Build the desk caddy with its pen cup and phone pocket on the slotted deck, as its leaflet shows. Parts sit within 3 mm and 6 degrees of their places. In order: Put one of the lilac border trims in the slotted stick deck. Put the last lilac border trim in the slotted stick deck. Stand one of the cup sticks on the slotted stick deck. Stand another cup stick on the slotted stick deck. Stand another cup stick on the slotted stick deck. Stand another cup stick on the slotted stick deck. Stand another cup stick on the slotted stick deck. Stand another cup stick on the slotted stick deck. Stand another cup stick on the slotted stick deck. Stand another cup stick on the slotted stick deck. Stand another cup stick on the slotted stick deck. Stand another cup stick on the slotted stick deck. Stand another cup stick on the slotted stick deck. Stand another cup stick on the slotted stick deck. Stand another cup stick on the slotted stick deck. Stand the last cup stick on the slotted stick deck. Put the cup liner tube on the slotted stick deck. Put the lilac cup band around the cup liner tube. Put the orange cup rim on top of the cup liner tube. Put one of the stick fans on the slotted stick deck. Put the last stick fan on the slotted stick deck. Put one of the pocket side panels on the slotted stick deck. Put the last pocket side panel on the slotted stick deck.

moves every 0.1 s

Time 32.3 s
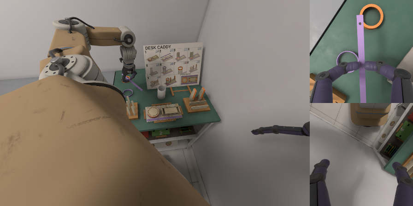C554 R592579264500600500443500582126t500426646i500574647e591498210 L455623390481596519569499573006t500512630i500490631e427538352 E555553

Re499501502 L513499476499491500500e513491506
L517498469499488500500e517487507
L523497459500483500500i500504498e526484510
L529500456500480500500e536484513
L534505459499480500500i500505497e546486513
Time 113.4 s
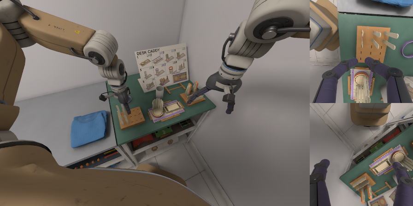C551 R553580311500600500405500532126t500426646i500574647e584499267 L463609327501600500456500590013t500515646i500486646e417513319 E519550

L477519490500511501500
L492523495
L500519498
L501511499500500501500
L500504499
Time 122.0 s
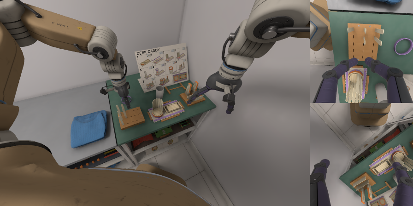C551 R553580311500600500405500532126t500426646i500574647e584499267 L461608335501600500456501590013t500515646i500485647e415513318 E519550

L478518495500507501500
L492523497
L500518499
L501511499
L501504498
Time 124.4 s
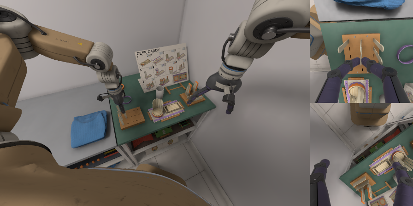C551 R553580311500600500405500532126t500426646i500574647e584499267 L455618335500600500462500592000t500507647i500492648e411520319 E519550

L502484499t500490494i500517490
L505480500i500515492
L507483501t500489495i500515492
L509490502i500515493
L508496501
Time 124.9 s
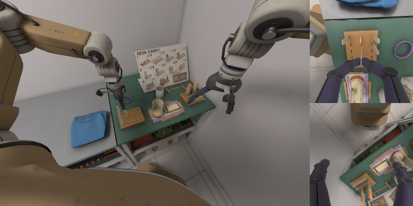C551 R553580311500600500405500532126t500426646i500574647e584499267 L458611336500600500461500592000t500507645i500493646e412517319 E519550

hold
hold
hold
hold
L506498500
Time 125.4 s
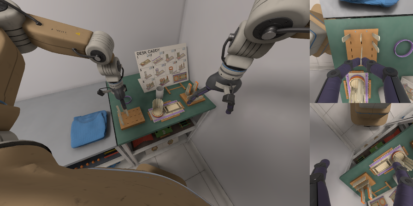C551 R553580311500600500405500532126t500426646i500574647e584499267 L459611336500600500462500592000t500507645i500493646e413516319 E519550

L514498500500498500500
L527499501500496500500
L538499502500495500500e538498507
L545498503500494500500e544499506
L549498504500494500500
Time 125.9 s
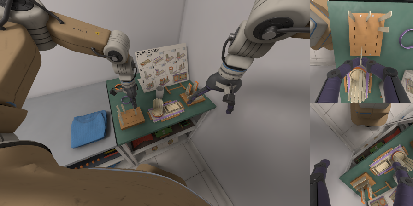C551 R553580311500600500405500532126t500426646i500574647e584499267 L474610337500600499455501589000t500507645i500493646e428516322 E519550

L549498503500494499500
L548499503500493499500
L549498503500493499500
L548499503500494499500
L541500502500495499500
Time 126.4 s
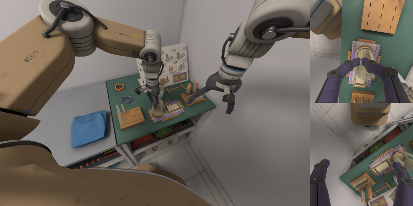C551 R553580311500600500405500532126t500426646i500574647e584499267 L500610340501600498445502583000t500507645i500493646e453520320 E519550

L531502501
L517503501501499499500
L506503500
hold
L499500499
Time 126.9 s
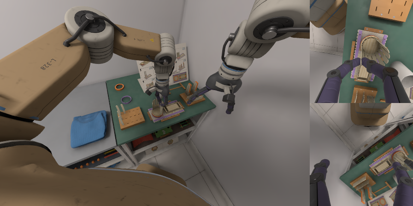C551 R553580311500600500405500532126t500426646i500574647e584499267 L509612341502600498442503582000t500506645i500493646e462523318 E519550

hold
hold
hold
hold
L498498498
hold
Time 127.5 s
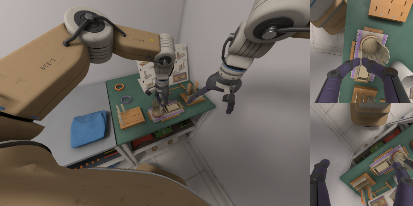C551 R553580311500600500405500532126t500426646i500574647e584499267 L509612341502600498443502582000t500506645i500493646e462523318 E519550

L498499499
hold
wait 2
L499499498
L500500497
L500502497
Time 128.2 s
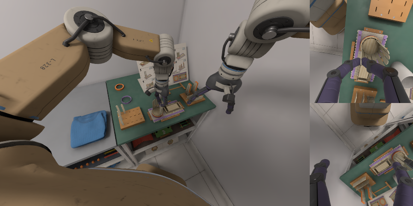C551 R553580311500600500405500532126t500426646i500574647e584499267 L509613340502600498442502582000t500506645i500493646e462523318 E519550

L500503498
L499506499
L499508499
L499510498
L499509498
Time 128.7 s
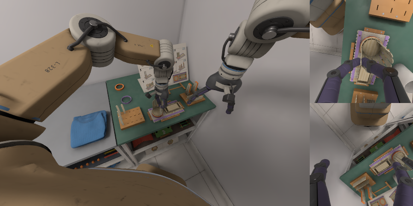C551 R553580311500600500405500532126t500426646i500574647e584499267 L509617340502600498442503582000t500506645i500493646e462526319 E519550

L499506498
hold
hold
L500498499t500493497i500512495
Lt500497499i500504498
L499497499t500501500i500499500
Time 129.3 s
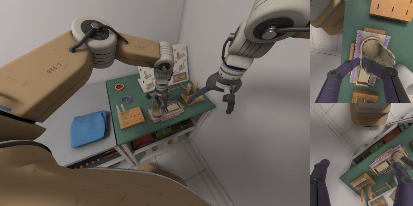C551 R553580311500600500405500532126t500426646i500574647e584499267 L509619340502600498442503582000t500507646i500493647e462527319 E519550

L499496499t500503500i500497500
L499491498t500505500i500495500
L498484498500501500500t500507500i500493500
L491475499500503501500i500495500
L482470500500505501500e485477500
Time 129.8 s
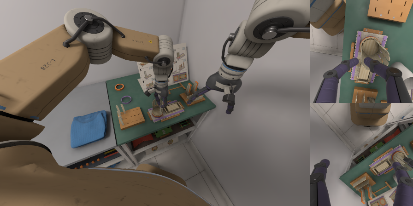C551 R553580311500600500405500532126t500426646i500574647e584499267 L507612341501600498444502583011t500514646i500486647e460522319 E519550

L467479500500505500500e470480505
L454492501500505500500
L448498501500505501500
L448499501500505501500
L448499502500504501500
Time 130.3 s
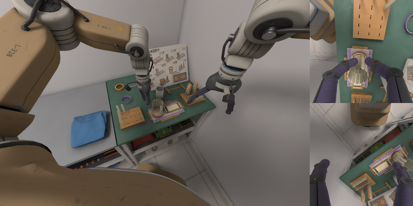C551 R553580311500600500405500532126t500426646i500574647e584499267 L485607342501600499452501588013t500515646i500485647e438515322 E519550

L448499501500504501500
L449498501501505501500
L449499501500505501500e460497492
L454504501500504501500e467500492
L460511501500504501500
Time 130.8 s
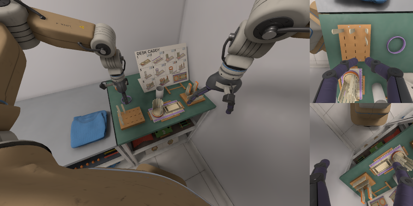C551 R553580311500600500405500532126t500426646i500574647e584499267 L457608343500600500460500592013t500515646i500485647e415514319 E519550

L477518500
L492522499e496521505
L499518499
L501512499
L501504498
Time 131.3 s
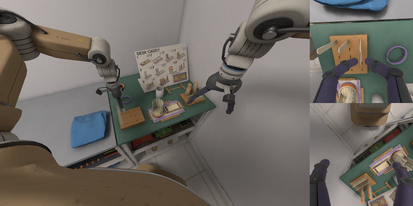C551 R553580311500600500405500532126t500426646i500574647e584499267 L451618344500600500462500592013t500515646i500485647e410522319 E519550

L500500498
hold
hold
hold
hold
L502498499
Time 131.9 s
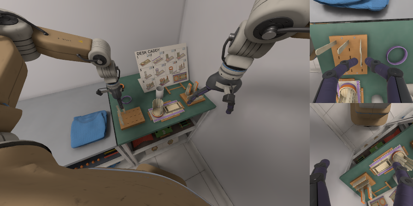C551 R553580311500600500405500532126t500426646i500574647e584499267 L451618344500600500462500592013t500515646i500485647e410522319 E519550

L503498499
hold
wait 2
Lt500495500i500505500
hold
Lt500495500i500505500
